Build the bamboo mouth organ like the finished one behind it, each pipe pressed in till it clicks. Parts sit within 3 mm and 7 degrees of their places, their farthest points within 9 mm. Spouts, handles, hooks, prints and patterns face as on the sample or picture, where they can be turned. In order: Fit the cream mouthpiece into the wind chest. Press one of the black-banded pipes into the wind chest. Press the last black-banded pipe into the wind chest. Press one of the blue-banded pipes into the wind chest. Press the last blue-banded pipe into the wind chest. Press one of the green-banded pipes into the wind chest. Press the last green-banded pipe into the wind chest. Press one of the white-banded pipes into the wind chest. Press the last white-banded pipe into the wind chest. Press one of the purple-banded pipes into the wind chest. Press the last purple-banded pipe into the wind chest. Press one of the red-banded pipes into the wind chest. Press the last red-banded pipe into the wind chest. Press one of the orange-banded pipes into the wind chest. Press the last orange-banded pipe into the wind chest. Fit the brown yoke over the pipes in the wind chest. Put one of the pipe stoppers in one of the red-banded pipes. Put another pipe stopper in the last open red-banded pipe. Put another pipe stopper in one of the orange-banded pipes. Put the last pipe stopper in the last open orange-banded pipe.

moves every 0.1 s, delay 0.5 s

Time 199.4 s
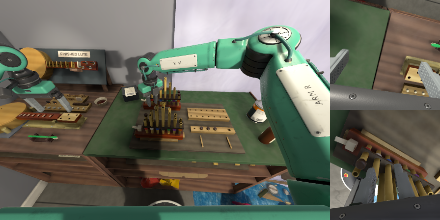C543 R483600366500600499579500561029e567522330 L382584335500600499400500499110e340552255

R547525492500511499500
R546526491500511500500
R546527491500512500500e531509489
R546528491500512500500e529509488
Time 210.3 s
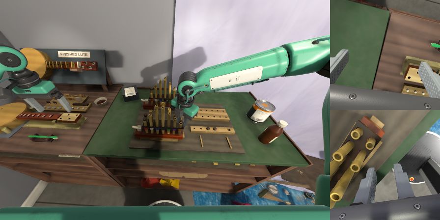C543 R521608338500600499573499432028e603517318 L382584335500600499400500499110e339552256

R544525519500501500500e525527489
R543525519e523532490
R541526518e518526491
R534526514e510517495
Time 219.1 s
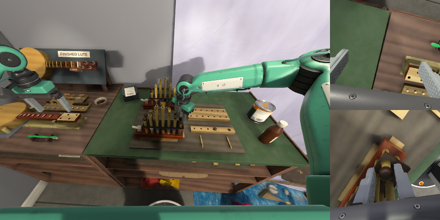C543 R520618355501600499568499427029e603533324 L382584335500600499400500499110e340552255

R529496499500492500500
R540502500500488501500e529504484
R545507501500486501500
R544510501500485500500
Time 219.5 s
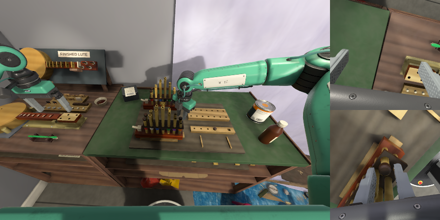C543 R521613355501600499569499428029e604531323 L382584335500600499400500499110e340552255

R540514500500486499500
R537517500500487500500
R538522501500486500500
R541526502501484500500e521514484
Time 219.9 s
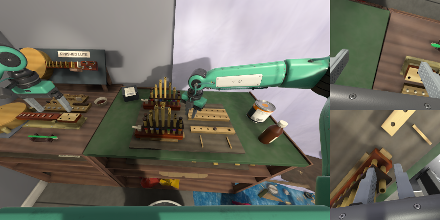C543 R534613356500600499579500439029e614531318 L382584335500600499400500499110e340552255

R543529502501483500500e519514484
R543530502500483500500
R539530501500484500500
R533530501500486499500
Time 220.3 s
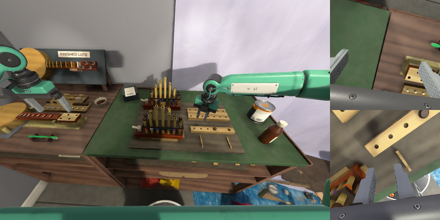C543 R551619357500600499590500457029e626536310 L381584335500600499400500499110e339552255

R522527501501491499500
R513523500501496500500
R506518499500498500500
R502514499
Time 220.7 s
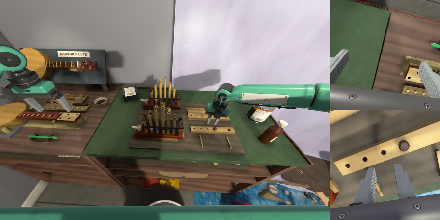C543 R569632358500600499598500481029e635543303 L381583335500600499400500499110e339552255

R500508499
R500502499
hold
hold
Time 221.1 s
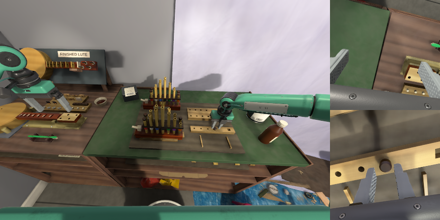C543 R578644358500600499600500493029e639549299 L381583335500600499400500499110e339552255

R500499499500501500471
hold
hold
hold
hold
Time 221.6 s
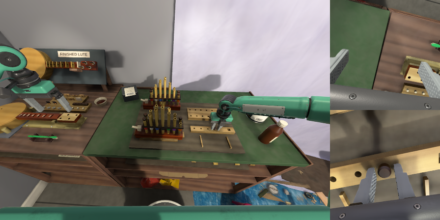C543 R578647358501600499600499493029e638551300 L381583335500600499400500499110e339552255

hold
R500495499e499496501
R500488499e499493500
R497482498500499500500e500491499
R493480497500497500500
R484477496500493500500
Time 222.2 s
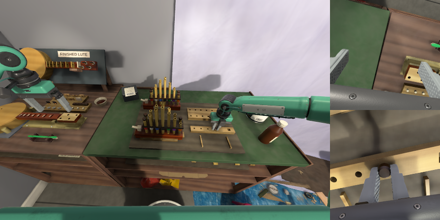C543 R578647358501600499600499493018e638551300 L381583335500600499400500499110e339552255

R474474493500489500500
R466470492500486500500
R461469492500484500500
R460470491500484500500e481484517
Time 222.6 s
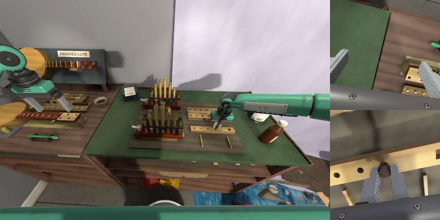C543 R577642358501600499600499493018e638548300 L381583335500600499400500499110e339551255

R460471491500484500500e480484517
R461471491500484500500e478484517
R461471491500485501500e477485516
R461474491500485501500
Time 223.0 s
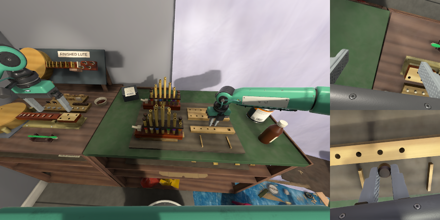C543 R567631356501600499600499508019e635544302 L381583335500600499400500499110e339552256

R460479491500485500500
R461485491500486500500
R463490492500488501500
R468497493500490501500
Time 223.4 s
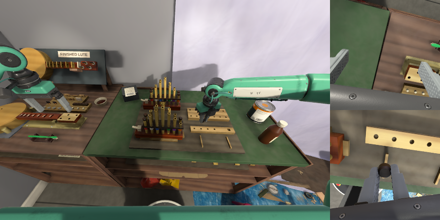C543 R549619353501600500595499532019e627537309 L381584335500600499400500499110e339552255

R476504495500493500500e478499513
R485508496500496500500
R493511497
R499510498
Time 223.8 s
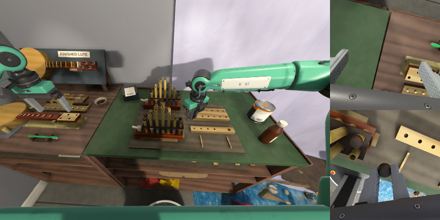C543 R532610349501600500585499552019e616531316 L381583335500600499400500499110e339552255

hold
hold
R501499499
hold
